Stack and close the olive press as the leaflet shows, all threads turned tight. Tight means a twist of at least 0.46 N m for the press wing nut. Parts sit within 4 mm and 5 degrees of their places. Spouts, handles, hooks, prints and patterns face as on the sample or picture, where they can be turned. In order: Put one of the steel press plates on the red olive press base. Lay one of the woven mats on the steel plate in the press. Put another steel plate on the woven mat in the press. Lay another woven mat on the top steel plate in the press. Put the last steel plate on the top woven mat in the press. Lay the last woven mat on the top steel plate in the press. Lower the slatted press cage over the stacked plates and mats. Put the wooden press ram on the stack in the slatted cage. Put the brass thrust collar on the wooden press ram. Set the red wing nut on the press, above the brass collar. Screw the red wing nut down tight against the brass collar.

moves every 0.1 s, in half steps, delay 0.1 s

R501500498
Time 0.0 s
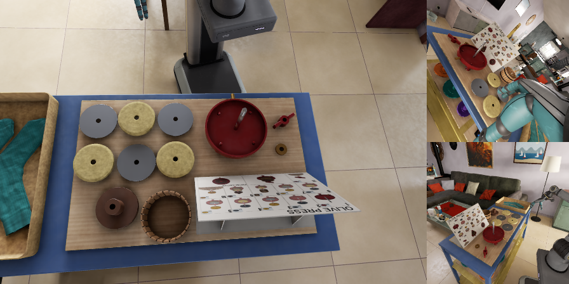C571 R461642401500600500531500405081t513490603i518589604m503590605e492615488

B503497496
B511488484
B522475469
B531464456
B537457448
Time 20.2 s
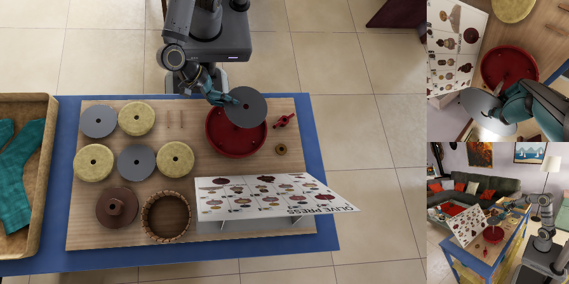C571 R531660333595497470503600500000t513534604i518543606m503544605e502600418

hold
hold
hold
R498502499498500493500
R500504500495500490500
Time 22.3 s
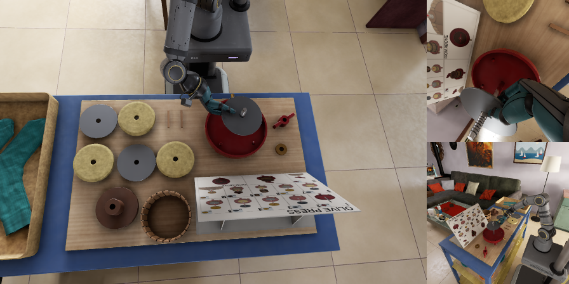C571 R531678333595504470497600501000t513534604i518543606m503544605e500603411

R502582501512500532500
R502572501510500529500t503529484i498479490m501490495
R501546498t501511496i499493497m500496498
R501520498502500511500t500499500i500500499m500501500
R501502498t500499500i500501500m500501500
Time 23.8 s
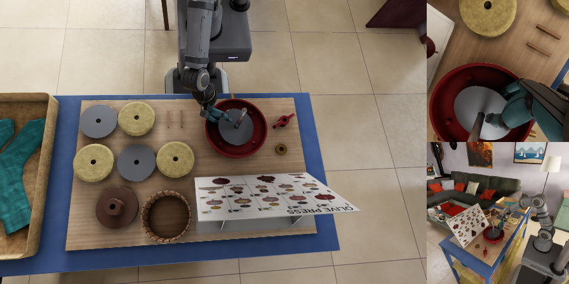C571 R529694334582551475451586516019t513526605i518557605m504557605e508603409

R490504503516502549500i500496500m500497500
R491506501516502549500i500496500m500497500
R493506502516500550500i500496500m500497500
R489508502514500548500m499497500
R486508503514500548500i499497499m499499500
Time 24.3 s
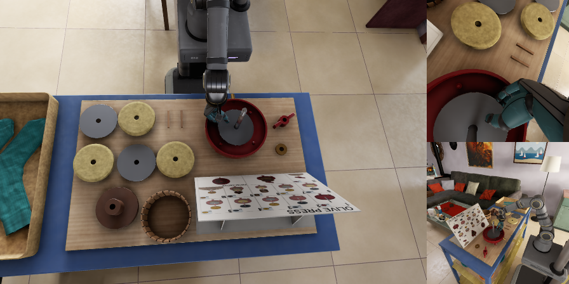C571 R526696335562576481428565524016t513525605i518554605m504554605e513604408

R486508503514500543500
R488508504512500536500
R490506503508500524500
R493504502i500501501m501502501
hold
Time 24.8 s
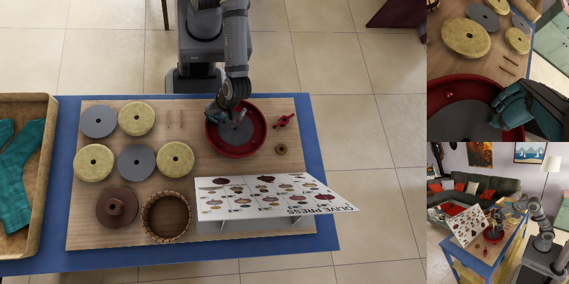C571 R523698336536593489412538528013t513525605i517551604m503550604e520607404

Rm501505502
Ri501501500
Rm500505502
hold
Rm499505501
R495490502
R488468504
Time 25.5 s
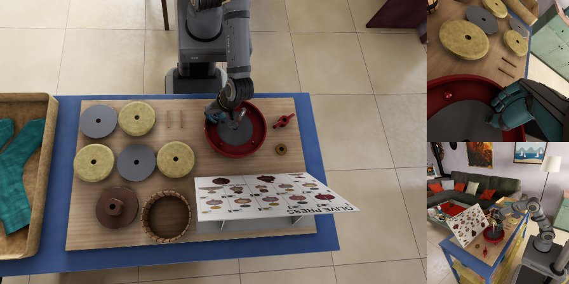C571 R523698335535593489411537528015t513525605i518553605m504553606e520607404

R470448493499492502500t500495500i500505500m500509500
R448438472499478508500t500489500i500510500m500511499
R428448446503464516500t500485500i500515500m500513499
R413468423502450522500t500483500i500517500m500514500
R405488412501444526500t500486500i500513500m500511500e484530451
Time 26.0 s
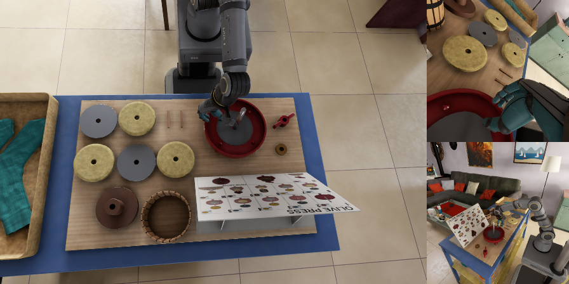C571 R516689332532594492408533520035t513516605i518563606m503566605e518606405

R402506406500438530500
R402518406498438529500
R404532407493438530500
R408540413492438527500
R413546417490440526500
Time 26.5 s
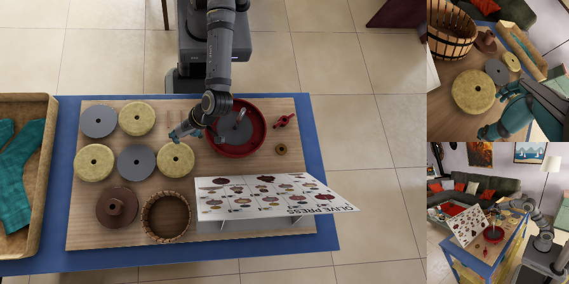C571 R496690314514599502403514479061t513503605i518576606m503576605e515613395

R423544427489446524500
R439538441491456520500
R460526460493470512500
R478514479495484507500
hold
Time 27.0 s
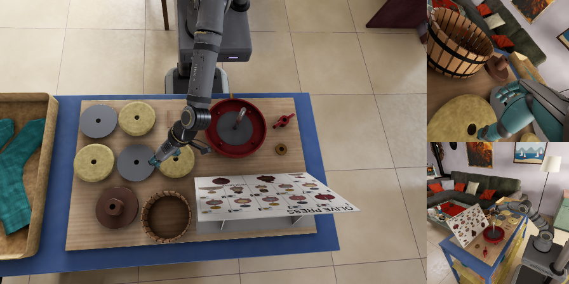C571 R481698299498600499416498446061t513502605i518576606m503576605e511620388

hold
hold
hold
R501514498
R501530496
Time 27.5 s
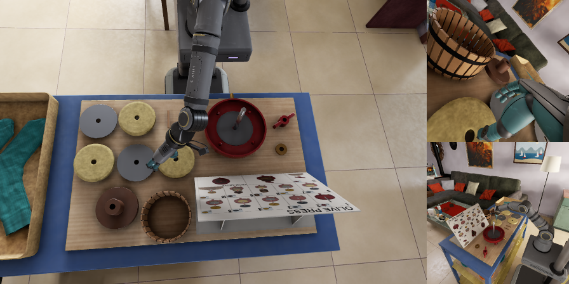C571 R479699298497600498417496444061t513502605i518576606m503576605e511621387

R501540496
R501540498
R500536500
R500534500
R500522500
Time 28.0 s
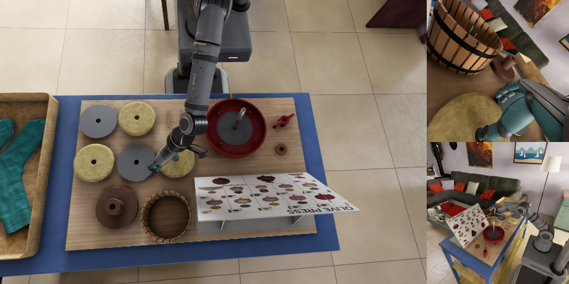C571 R480707298497600498417496444061t513502605i518576606m503576605e512624384

R500512500
hold
Rt500501500i500498500m500497500
Rt500504500i500496500m500495500
hold
Rt500504500i500496500m500495500
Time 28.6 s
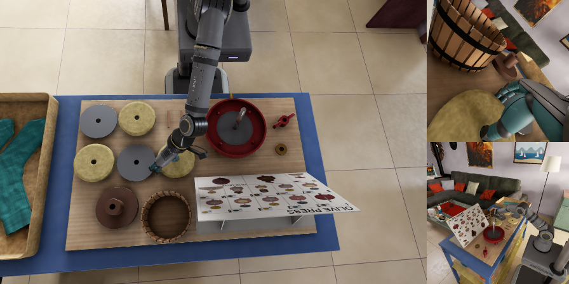C571 R480709298497600498417496444058t513503605i518574606m503574605e512625384

Rt500504500i500497500m500497500
Rt500499500i499500500m500499500
Rt500504500i500498500
Rt500508500i500495500m500498500
R498496499t500511499i500494499m500497499
R498480499m500496499
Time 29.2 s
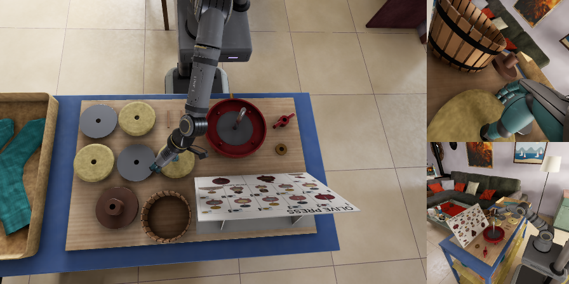C571 R480709298497600498417496444051t513507605i518570605m503571605e512625384

R500460500t501511499i499493499m500495499
R500446500i499492500m500494500
R499444502
R499458502
hold
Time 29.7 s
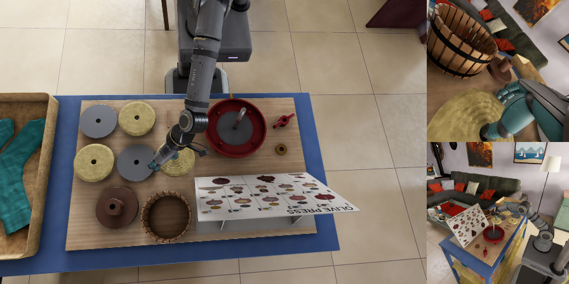C571 R480700298497600498417496444050t513507604i517570605m503570606e511621387

hold
hold
hold
R511484517502508501500t499512500m501496499
R524468539502520501500
R542444566502532501500
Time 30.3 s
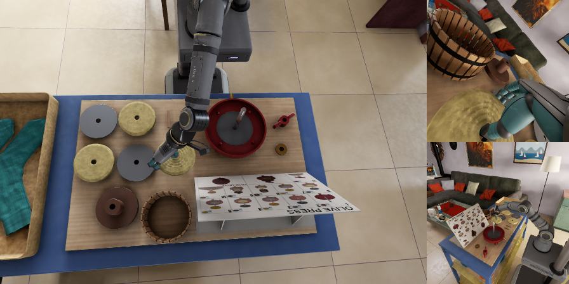C571 R480698299497600498416496445050t513507605i517570605m503569606e511621387

R553432588502542501500
R562430604504550501500
R569440613504554500500
R573464619504556500500e521460559
R575490621504556500500e516468550
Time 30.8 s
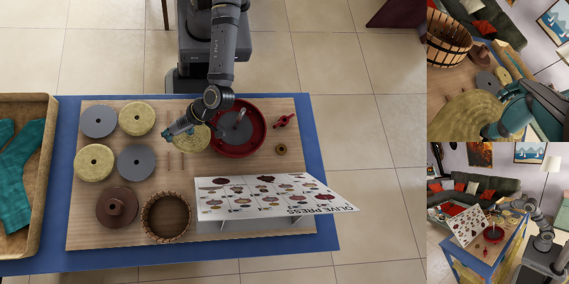C571 R494685321496600501403497478050t512507605i518570605m503570605e519609401

R570512617506552502500
R563526606506546502500
R548534579504534501500
R531538550504522500500
R514540524503512499500
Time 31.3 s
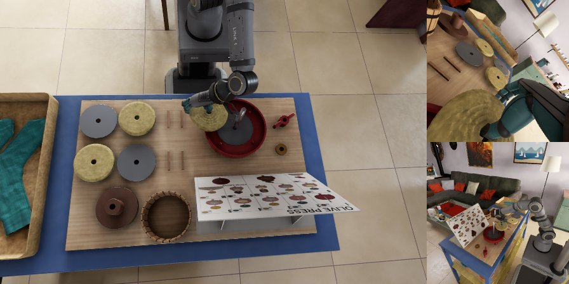C571 R505689340496600504400496506050t512507605i518570605m503570605e521605407

R505538510
R500528504
hold
Rt502512499i500493499
hold
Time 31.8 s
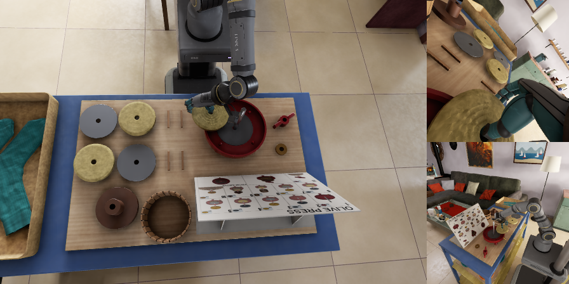C571 R507695342497600505401496510050t512507605i518569605m503570605e523607406

hold
Rt500506500i500497500m500498500
Rt499500500i500500501m500500501
Rt499499500i500501500m500501500
Rt499498500i500501500m500502500
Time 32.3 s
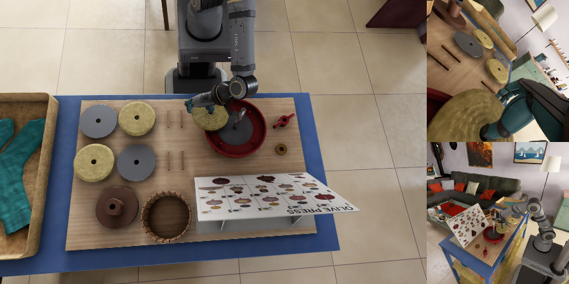C571 R507695342497600505401496510053t513505605i518571606m503571606e523607406

Rt499498500i500502500m500502499
Rt500497500i500503500m500503500
Ri500504500m500504500
Rt500499500m500504500
R498498499498500493500
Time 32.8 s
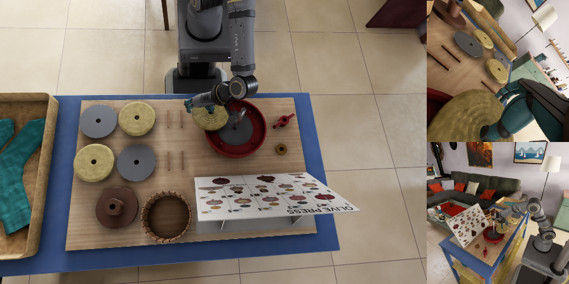C571 R507695342497600505401496510060t512503605i518575605m503575606e523607406

R496494499497500484500
R491490501494500470500t501500500
R489488502493502461500
R487486501489502453500
R487486501490502452500
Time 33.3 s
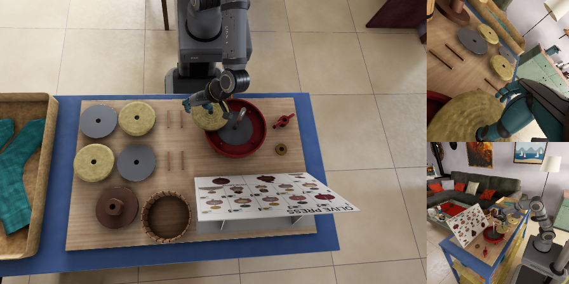C571 R506693342513599502401513510061t513503605i518576605m503577605e519604408

R485490505489504449500t500505500i500495500m500494500
R482498508488508446500t500510500i500489500m500489500
R478506513487512442500t500511500i500488500m500488500
R475512516486516439500t500510500i500493500
R472516517486520435500t500503500i500495500m500495500
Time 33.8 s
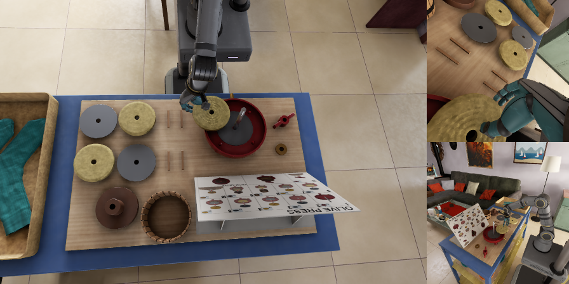C571 R504692344549587492414550512041t513512605i518565605m503566605e511601415

R472518517484522434500t500503500m500496500
R475520516484522434500t500500499m500499500
R477520517484520434500t500506499i499495499m500497499
R484518513482520434500t500502500i500499500m500499500
R494516511480518433500t500505500i500497500m500498500
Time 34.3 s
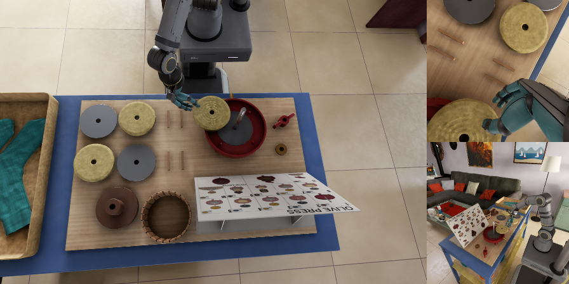C571 R500695347581554475448584515030t513517604i518559605m503561605e504601415

R506514507477518436500t500499500i500502500m500501500
R514512503476516438500t500499500
R520508499477514447500i500502500m500501500
R524506494481512459500
R529504490487508472500
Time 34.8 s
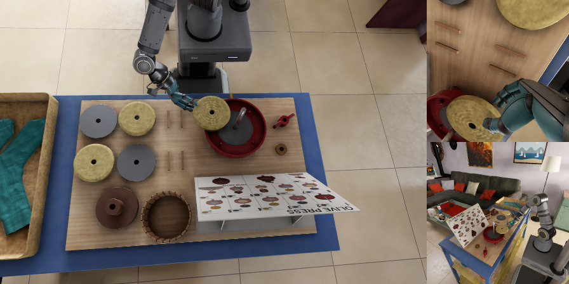C571 R503697347591507459494600503031t513518604i518561605m503561605e493606408

R535502485
R531500486t500505500i500495500m500495500
R521500491
Ri500495500m500495500
R503500499t500504500i500495500m500495500
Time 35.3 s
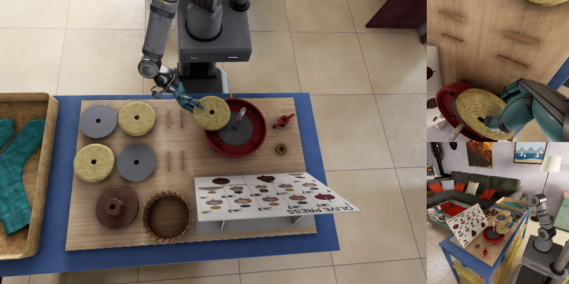C571 R508697345590500457500600500023t513521604i518557605m503557605e493607406

Rt500503500i500495500m500495500
Rt500503500i500495500m500495500
Rt500504500i500495500m500495500
Rt499499500m500497500
Rt500507498i500496498m500498499
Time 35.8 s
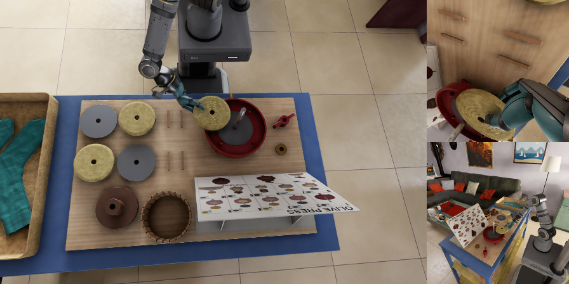C571 R508697345590500457500600500015t513524605i518551606m503551606e493607406

Rt501515495i499492496m500497497
Rt502522492i499489495m500495497
Rt502520493
Ri500488496m501494498
hold
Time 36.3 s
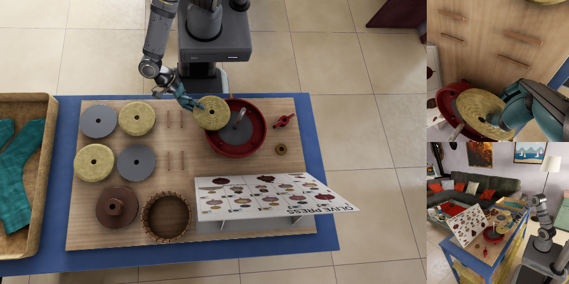C571 R508697345590500457500600500012t513526604i517550605m503551605e493607406

hold
R500474500
R500446500
R501406498500496500500
R501382498498494499500
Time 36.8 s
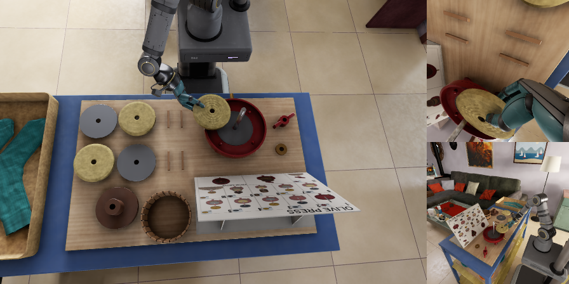C571 R508690345590500457500600501012t513526604i519550605m504551605e495604411

R501364496499492497500
R501358496499492497500
R507358494499490497500
R517364489499490497500
R546396472500488496500
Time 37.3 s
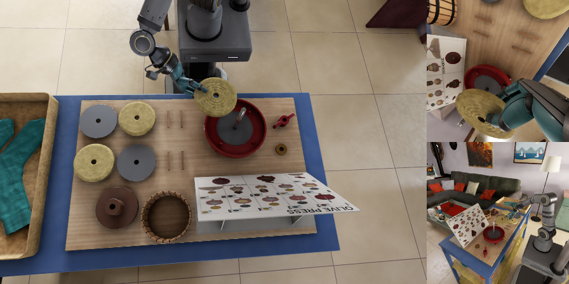C571 R509664345593499462501600500012t513526604i519550605m504551605e501599422

R577434452500488496500
R597480440500488496500
R599510440499492497500
R576534456499494497500
R546544472
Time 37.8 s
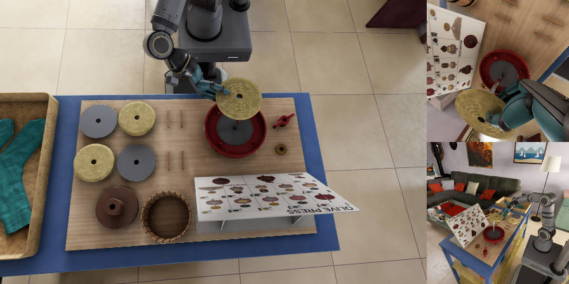C571 R527655335595497470503600500012t513526604i519550605m504551605e504599420

R520536486t503518493m500493497
hold
hold
R500502500
hold
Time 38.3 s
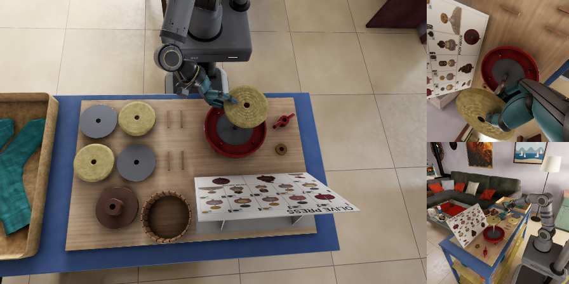C571 R529660333595496470504600499012t514526604i519550605m504551605e503600418

hold
R496504500
R494510500
R492516499
R496518499
R498518499
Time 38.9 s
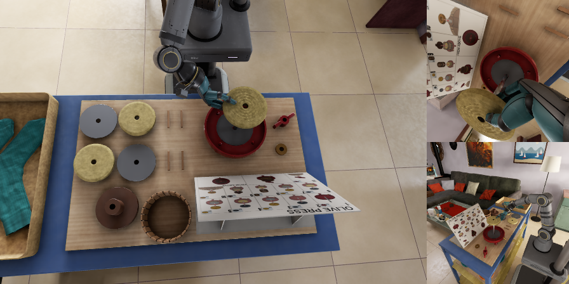C571 R529662333595496470504600499012t514526604i519550605m504551605e503600416

R500518500
hold
hold
R498502499
hold
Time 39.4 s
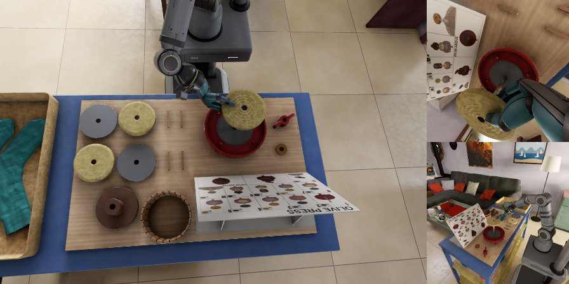C571 R529664333595496470504600499012t514526604i519550605m504551605e503601416

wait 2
R501522498502500507500
R501546498505500515500
R501572498507500522500
R500582500507500526500
R500588500509500527500
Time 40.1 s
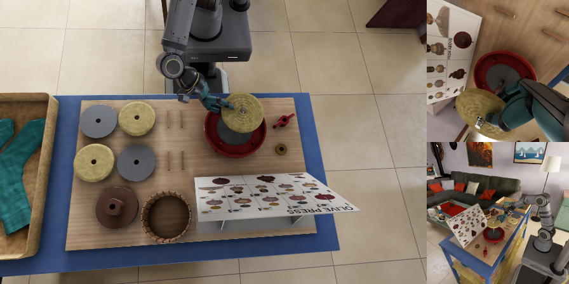C571 R529670333595503470497600501012t514526604i519550605m504551605e503601414

R500588500509500527500
R500582500509500527500
R500572500506500524500t502513496i498490496m500495498
R500546500t501505499i499497499m500498499
Rt500499500i500501500m500501500
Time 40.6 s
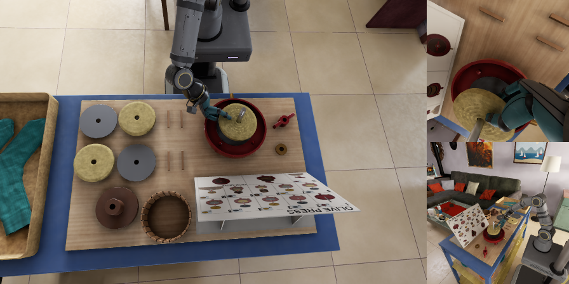C571 R529690333593524472477597507012t514526604i518551605m504551605e504604407

R501502498501502503500t500499500i501501500m500502500
R503494499t500498500i501501500m500502500
Rt500498500i501502500m500502500
R501494498501500503500t500494500i500507500m500506500
R498496499503500510500t499495500i499507500m500506500
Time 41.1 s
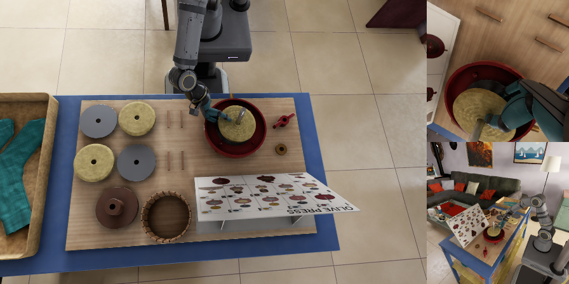C571 R529691333592526471475597508017t514524604i519553606m504554605e504604407

R497498501506500519500m500505500
R497500503510500529500
R497502503512500536500
R497504503513500541500
R496504500514500543500
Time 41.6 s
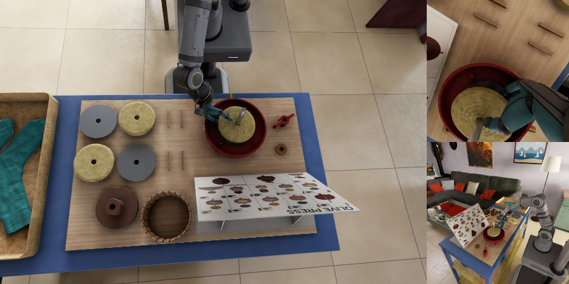C571 R528692334586543473459590513029t513519604i518560606m504560605e508603410

R496504500514500543500
R496506500514500543500
R496506500514500543500
R493508502514500543500
R491508501514500543500
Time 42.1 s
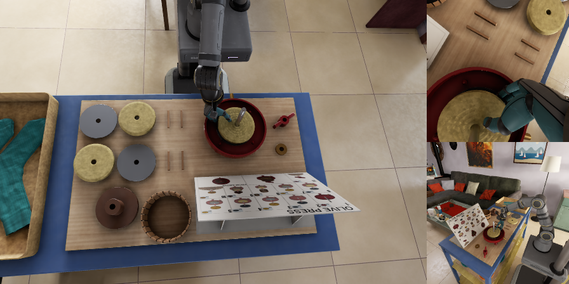C571 R527693334571567478436574521029t513519604i518560606m504560605e512603410

R489510502515500542500
R486510503511500538500
R486510503510500531500
R490506503505500521500
hold
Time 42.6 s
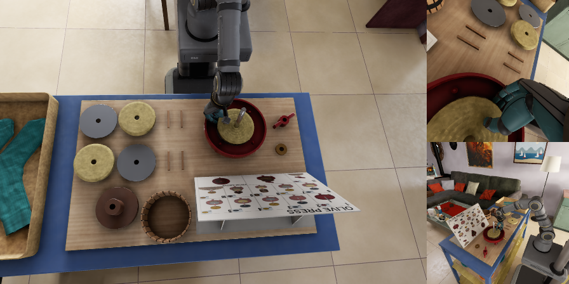C571 R524696335547587485417549526029t513519604i518560606m504560605e519605406

hold
hold
R491476501501500503500m499503501
R481452499502498505500t499497501i500502500m499506501
R452438485503486514500t499491501i500508500m500512500
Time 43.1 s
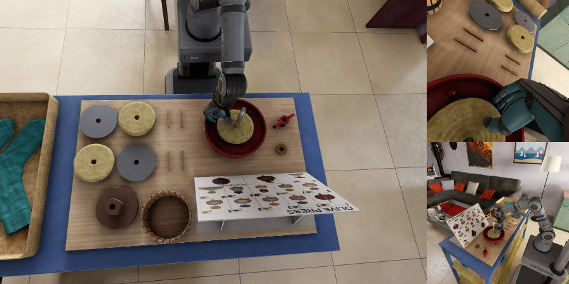C571 R523695335544589486415546527029t513519604i518560606m503560606e519605407

R423446465504472518500t500487500i500513499m500514499
R397468445502458522500t500486500i500514500m500513500
R384486434502450524500i500510500m500508500
R379500428499446525500t500494500
R378504425499444525500
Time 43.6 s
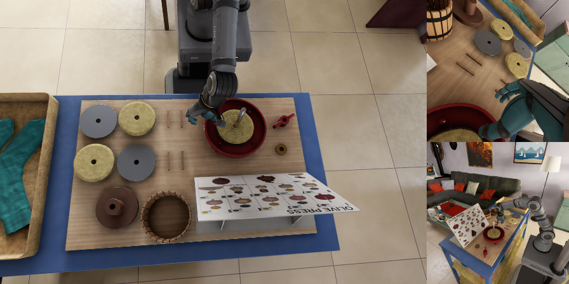C571 R505687327533594497406533506061t513503605i518576606m503577606e516607402

R378510425497444525500
R378516427495444524500
R379526428494446523500
R381532429490446522500
R383540431488444521500
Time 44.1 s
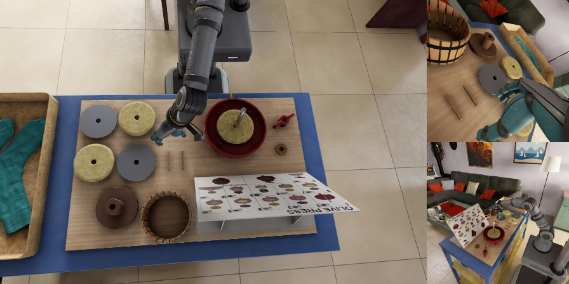C571 R480690312516599505407517468064t513501605i518577606m503577605e510615393

R384542432486444520500
R386546433486444520500
R389544436486446520500
R404540443487454517500
R423530455489464513500
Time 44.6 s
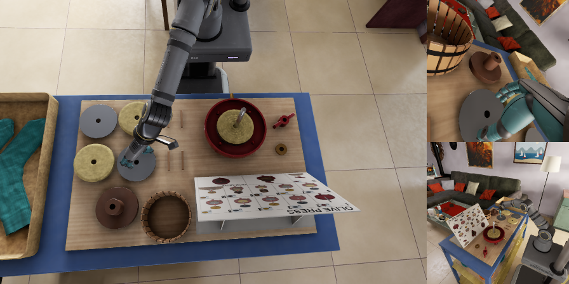C571 R456699298500600500426500433064t513501605i518577606m503577605e497625385

R453518472493478508500
hold
R495502496497496501500
hold
hold
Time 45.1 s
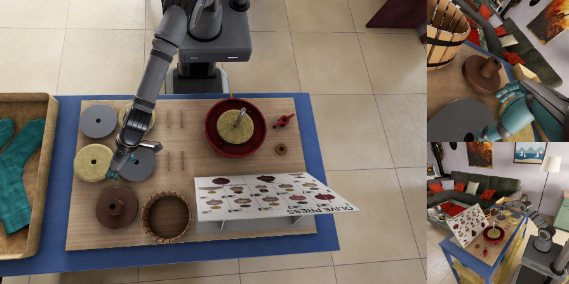C571 R448702293496600496435494424064t513501605i518577606m503577605e492628384

hold
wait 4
R499514502
R499530502498500499500
R499540502
R499540502
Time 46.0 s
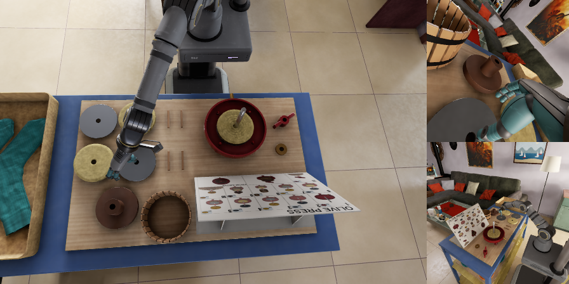C571 R448705293496600495435494424064t513501605i518577606m503577605e492630384

R499538502
R499534502
R500524500
hold
hold
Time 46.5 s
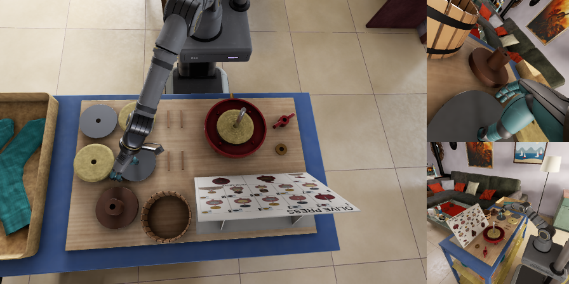C571 R448711293496600495435494424064t512501605i518577606m503577605e492632382

Rt500502500i500498500m500497500
Rt500508500i500493500m500492500
Rt500512500i500489500m500488500
Ri500489500m500488500
Rt500512500i500498500m500495500
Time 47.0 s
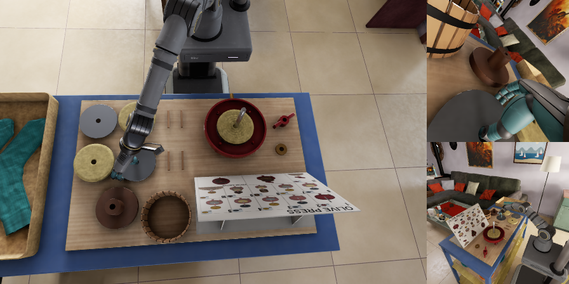C571 R448712293496600495435494424052t512504604i518569606m503568606e492632382

Rt501505500i500499499m500500499
Rt501513500i499494499m500498499
Rt501520499i499489499m500495499
Rt501521498i499488499m501494499
Rt501522498i500488499m501493499
R498502499
R498498499
R498490499
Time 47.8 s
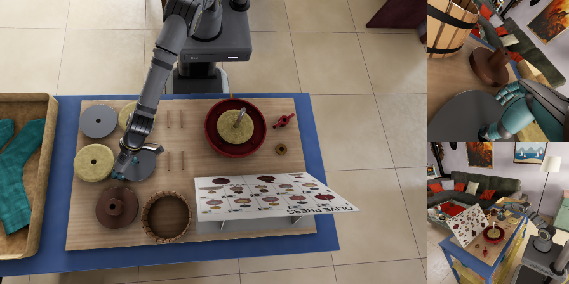C571 R448712293497600495435494424050t512505605i518568605m504567605e492632382

R498476499
R498462499
R500450500
R500446500
R500456500
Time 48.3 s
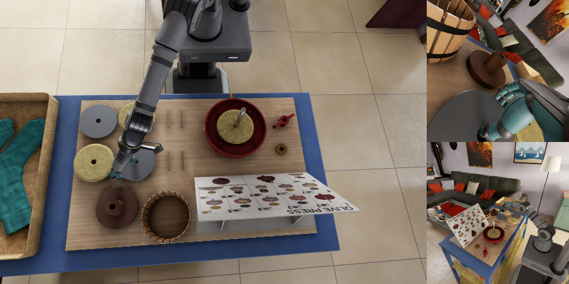C571 R448707293496600495435494424050t512506605i518568605m504567606e492630383

hold
hold
hold
hold
R520490516503508499500
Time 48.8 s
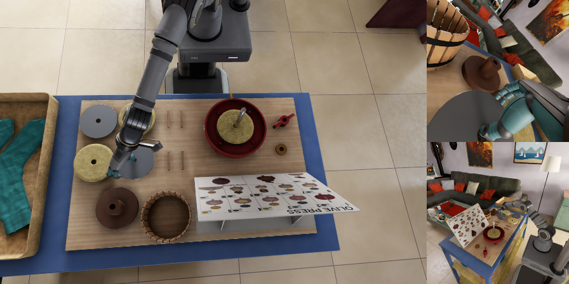C571 R448702293496600495435493424050t512506605i518568605m504567606e492628385

R541482532503518499500
R572468554503532497500
R589462571502542494500e589436537
R600456582502548494500e591434548
R604456587502552494500e584440556
